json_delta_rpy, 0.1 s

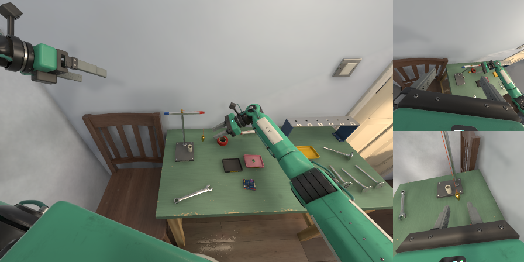R 693 111 100, -27 77 -58, 94 34 1, 43. L 444 455 463, 76 -23 -61, -6 -96 28, 110. Camera 133 29 660, 68 22 -70, 31 -95 0

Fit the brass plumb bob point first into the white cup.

{"right": {"position": {"x": 0.2, "y": 0.5, "z": -0.4}, "rotation": {"roll": 0.0, "pitch": 0.1, "yaw": 0.1}}}
